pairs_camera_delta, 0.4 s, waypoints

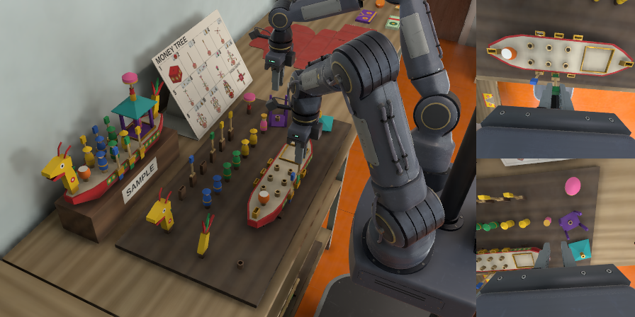R 121 -230 1458, 0 76 65, 44 -58 69, 22. L 166 -6 1255, 1 77 64, 44 -58 69, 13. Base. Camera 1746, 0 -76 -65

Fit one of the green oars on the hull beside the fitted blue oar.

L: position x=+0 y=+8 z=+6 rotation rx=+0.2 ry=+0.6 rz=-0.2 grip=-3 | base forward=+0 left=+0 turn_left=+0.0
